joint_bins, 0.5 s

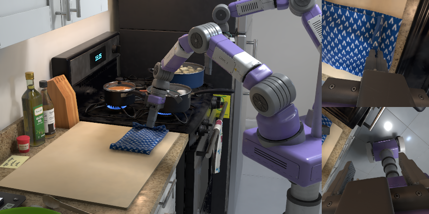R joints -33 39 8 83 -21 73 49, 421 84 273, 0 0 -100, 0 -100 0, 94. L joints 0 55 -17 76 -32 51 52, 545 330 45, -4 31 -95, 65 -72 -26, 4. Torso joints 320. Camera -984 1217 731, 81 -49 -33, -52 -85 0

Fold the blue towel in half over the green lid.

128 128 128 128 128 128 128 255 128 133 128 123 129 128 129 15 128
